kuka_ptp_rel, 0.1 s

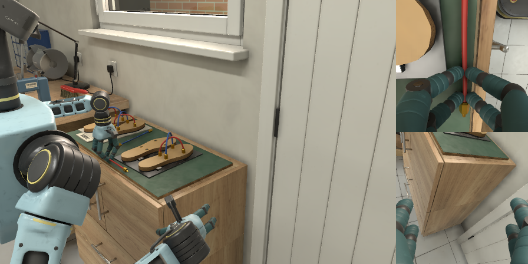R joints -40 18 34 141 -94 72 -172, 340 -234 70, 56 68 -48, 83 -41 38, 112, tips 19 -66 131, 19 66 131, -19 66 131, -19 -66 131. L joints 30 67 -32 110 71 -96 31, 430 351 28, 1 0 -100, -100 -1 -1, 0, tips 18 11 130, 19 -5 132, -19 -5 132, -19 13 132. Torso joints 627. Base. Camera -99 -772 599, 62 69 -37, 74 -67 -1

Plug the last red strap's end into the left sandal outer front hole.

R: PTP_REL {A1 0.00, A2 -0.01, A3 0.03, A4 -0.05, A5 0.05, A6 0.02, A7 -0.05}
L: PTP_REL {A1 1.04, A2 -0.02, A3 0.67, A4 0.00, A5 0.91, A6 -1.03, A7 0.14}
L: GRIP(0.0)
